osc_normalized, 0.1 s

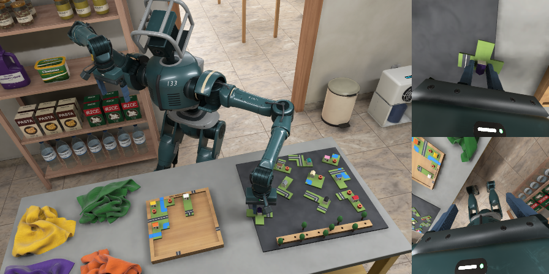R 350 -42 405, 0 0 -100, 0 -100 0, 110. L 352 577 32, 0 0 -100, 41 -91 0, 28. Base. Camera 1008 798 1090, -60 -40 -69, -49 87 -8

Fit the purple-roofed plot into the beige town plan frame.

[0.000, 0.000, 0.000, 0.000, 0.000, 0.000, -1.00, 0.000, 0.000, 0.000, 0.000, 0.000, 0.000, 0.98, 0.000, 0.000, 0.000]
